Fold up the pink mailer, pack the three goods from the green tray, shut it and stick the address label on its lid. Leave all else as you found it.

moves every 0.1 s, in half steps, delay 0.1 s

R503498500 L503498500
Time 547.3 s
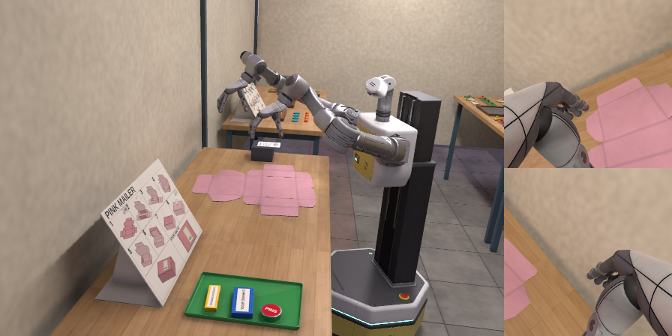C520 R479616778500600500401500484104t509490633i525612635m507613635r489613631e549602846 L515623702500600500599500516104t509510633i525388635m506387635r489387631e578599628

Li499500500m500502500
Li497500500m499521498r499511501
Li494500500m498547484r499545493
Li493500500m500558458r500563468
Lm501540454r501552444
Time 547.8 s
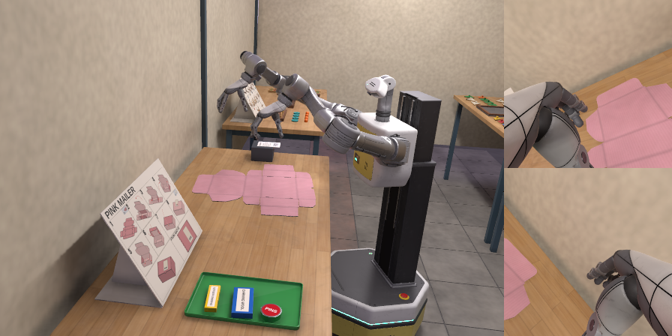C520 R479616778500600500401500484104t509490633i525612635m507613635r489613631e549602846 L515623702500600500599500516082t509510633i519388634m505437616r487434622e577599628

Lm502516468r502523451
hold
Lm500501493r500500492
Lm500500495
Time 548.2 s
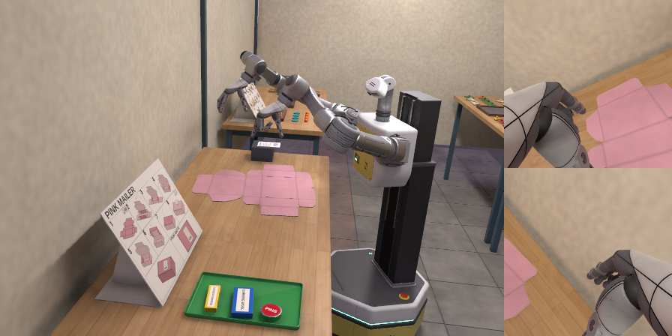C520 R479616778500600500401500484104t509490633i525612635m507613635r489613631e549602846 L515623702500600500599500516073t509510633i517389635m507453584r489457573e577599628

Ri499500500m500498500
Ri497500500m499479498r500489501
Ri494500500m498453484r499455493
Ri493500499m500442458r499437468
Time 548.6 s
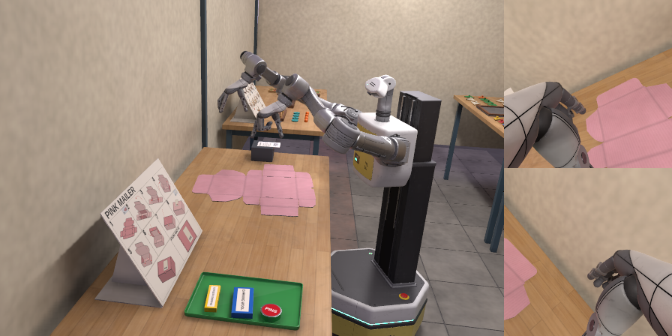C520 R479616778500600500401500484094t509490633i522612635m505587631r488594632e549602846 L515623702500600500599500516073t509510633i517389635m507453580r489457572e577599628

Rm501460454r500448443
Rm502484468r500477450
Rr501495478
Rm500499493r501500493
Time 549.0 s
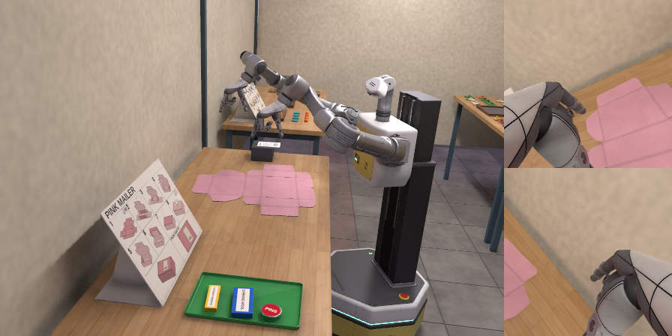C520 R479616778500600500401500484074t509490633i517612634m507547585r488543574e549602846 L515623702500600500599500516073t509510633i517389635m507453580r489457572e577599628

hold
Rt500502501i499498501 Lt500498501i499501500
R503492500t501506501i500491502 L503494500t501494501i500504501
R503486500t502509501i500487502 L503486500t502491501i500507501
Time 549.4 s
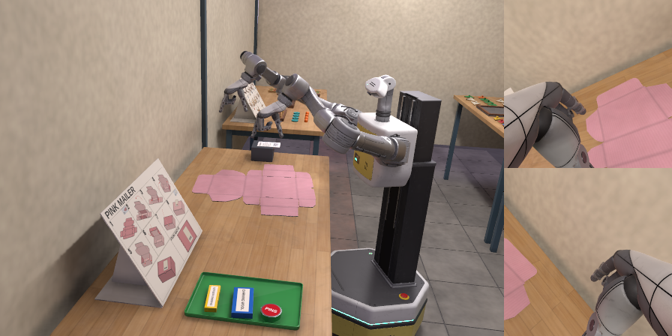C520 R479616778500600500401500484072t509491633i516611634m506547581r489543572e549602846 L515623702500600500599500516071t509509633i516392635m507453580r489457572e577599628

R504486498t502510500i500487500 L503486500t502490500i500507499
Ri500490498 Li500504499
R501496498i500491495 L501496498i500503498
Rt501502498i500491492 Lt501498499i500504499
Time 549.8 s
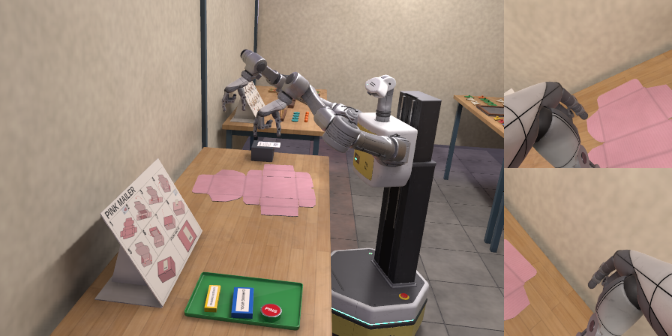C520 R479614778500600500401500484052t511503634i516594635m506547581r489543572e549601846 L515621702500600500599500516054t511497634i517401636m507453580r489457572e578598629

Rt501505499i500491490 Lt501495499i500507496
Rt502508496i500491493 Lt502491496i500509493
R503496500t502510493i500491496 L504498498t503490493i500510490
R506494499t503510490i501490499 L506496499t503490490i500510491
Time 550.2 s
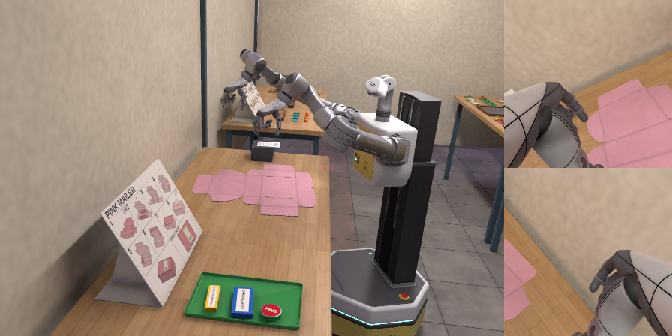C520 R479614777500600500401500484038t512510631i517581624m506547581r489543572e549601845 L515621702500600500599500516042t512490632i517412630m507453580r489457572e578598629

Rt502510492i501490500 Lt502491492i500510495
Rt502510496i501495500 Lt502490496i501509499
Rt501508499i500496500 Lt501492498i501510500
Rt501507500i500498500 Li501505500
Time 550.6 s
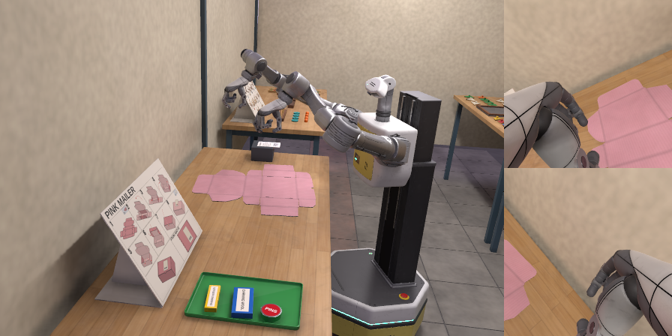C520 R479613778500600500401500484019t515524622i518572624m506547580r489543572e549601846 L516620702500600500599500516021t515476622i517426624m507453580r489457572e578598629

Rt501505500 Lt501496500i501504500
Lt500496500i500502500
R503492500t501505500e497496495 L504492498i500502500e498496499
R503480500t500504499i501495498m500500499r500501499e497484495 L504480498t501495500e498486499
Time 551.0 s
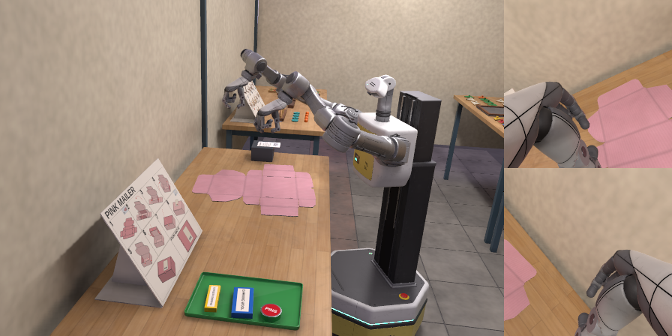C520 R479613778500600500401500484014t516528622i518571624m506547580r489543572e549601846 L516620702500600500599500516015t516472622i518429624m507453580r489457572e578598629

R504468498t500501500i500499500m500501500e498472496 L503468500t500498500i500503499r500500499e497474500
R504458498t500502500i500498500e497464495 L503460500t500494498i501508497m500500497r500500497e497464503
R503450500t500501501i500501501e496458492 L503450500t500499500i500501500m500500501r501500500e497458503
R503448500t500501500e496456492 L501448498i500498501m500500501r500500501e497458503
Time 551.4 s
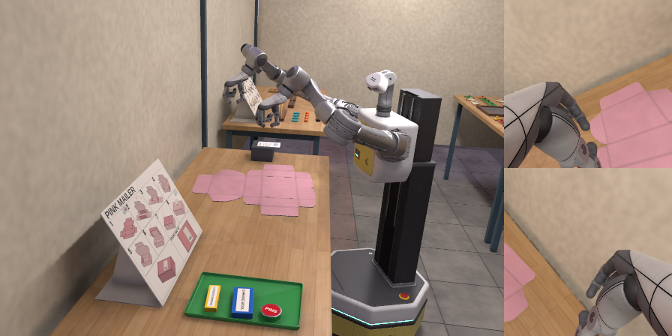C520 R479606777500600500401500484010t517532622i518569624m506547580r489544571e549595845 L516613702500600500599500516007t517467621i519434622m507453578r489457570e578592629

R503452500e497458495 L501454498e497460503
R501458498e497462495 L503458500e497462500
R501458498e497462495 L503458500e497462500
R503460500e497462497 L503460500e497464500
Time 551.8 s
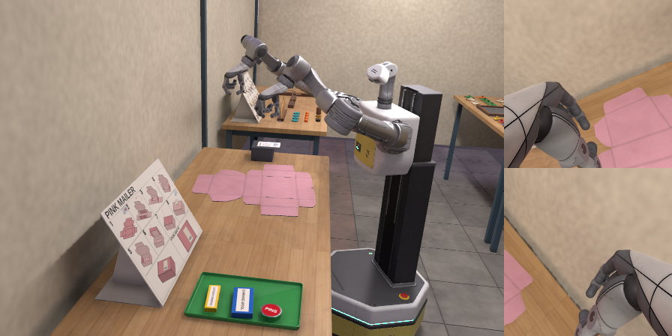C520 R479596777500600500401500484010t517532622i518570624m506547580r489544571e549585845 L516603702500600500599500516010t517468622i518431624m507453580r489457571e578583629

R503458500e497462497 L503458500e497462500
R503456500e497460497 L503456500e497462500
R504454498e497458495 L503454500e497460500
R504454498e498458496 L503456497e497460500
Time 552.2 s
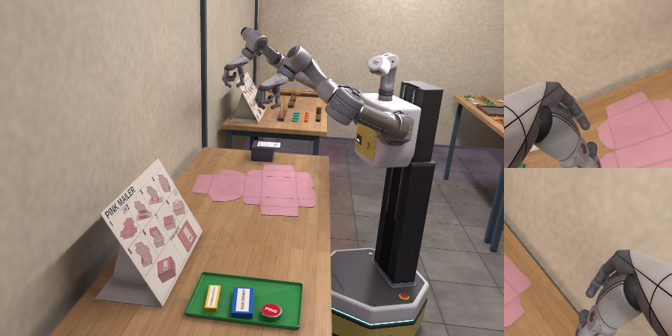C520 R479587778500600500401500484010t517532622i518570624m506547580r489544571e549576845 L516594702500600500599500516010t517468622i518431624m507453580r489457571e578574629

R503454500e497458495 L503454497e499460502
R503458500e497462497 L503458500e497462500
R503456500e495460496 L503456500e496460502
R503454500e497458495 L503456500e497458500
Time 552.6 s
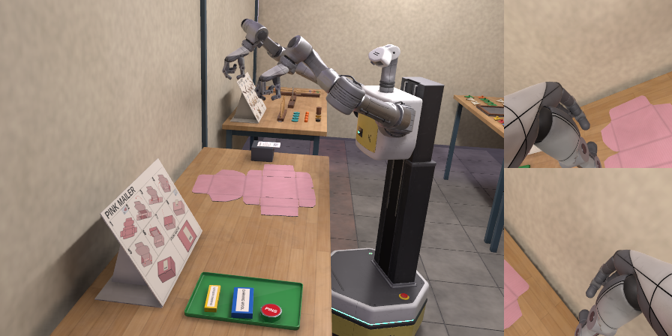C520 R479578777500600500401500484010t517532622i518570624m506547580r489544571e549567845 L516585702500600500599500516010t517468622i518431624m507453580r489457571e578565629

R503454500e497458495 L503454500e499460502
R504458498e497462495 L503458500e497464500
R504464498e497466497 L503464500e497466500
R503474500e496472499 L503474500e497472497
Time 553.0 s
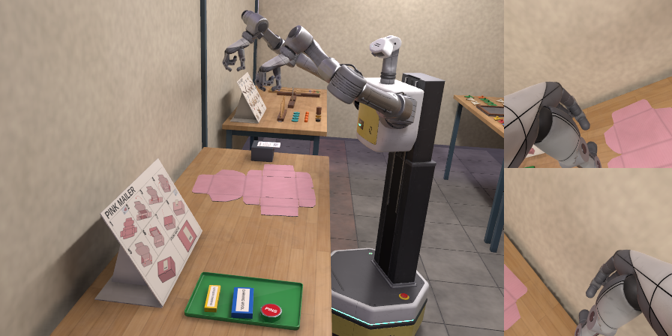C520 R479568777500600500401500484010t517532622i518570624m506547580r489544571e549556845 L516575702500600500599500516010t517468622i518431624m507453580r489457571e578554629

R503486500e496484499 L504486498
hold
R501496498
hold
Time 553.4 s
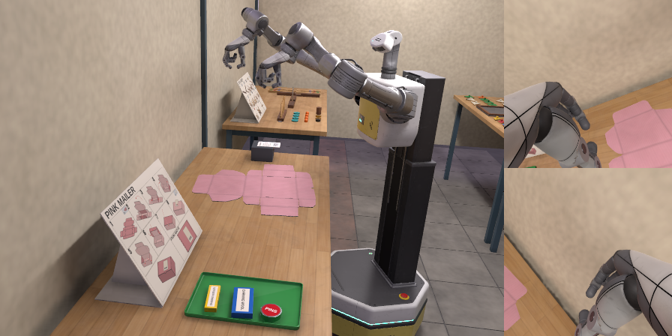C520 R479567778500600500401500484010t517532622i518570624m506547580r489544571e549554846 L516574702500600500599500516010t517468622i518431624m507453580r489457571e578551628

hold
L503496500
B498504497
B494513491
B488526482
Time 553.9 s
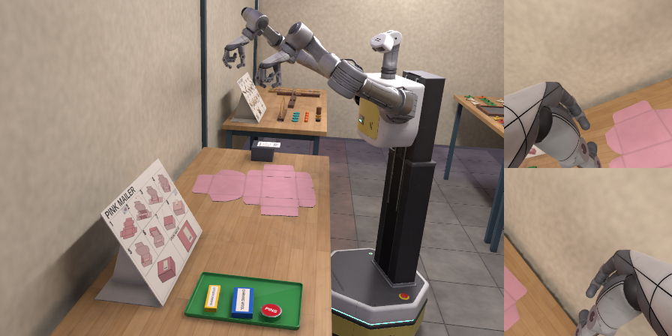C520 R479567778501600500401500484010t517532622i518570624m506547580r489544571e552554845 L516574702501600500599500516010t517468622i518431624m507453580r489457571e578551627

B483538474
B479548468
B477554464
B476556462
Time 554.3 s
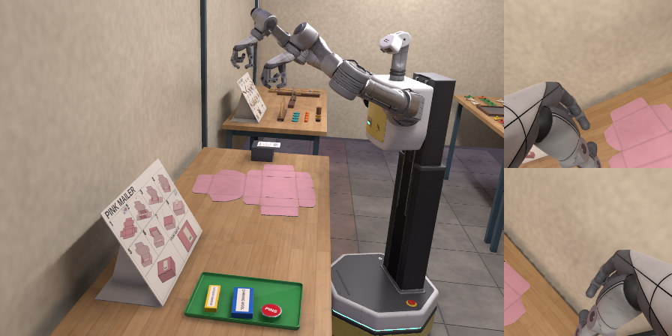C520 R493566776500600500400500492010t517532622i518570624m506547580r489544571e572554836 L523574697500600500600500508010t517468622i518431624m507453580r489457571e579551617

B477555462
B479551465
B482543471
B485532478
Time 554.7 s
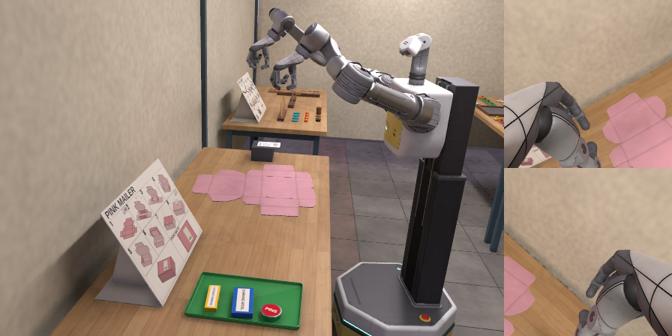C520 R510567773500600500400500503010t517532622i518570624m506547580r489544571e594554825 L531574691500600500600500497010t517468622i518431624m507453580r489457571e578551607

B491519486
hold
hold
hold
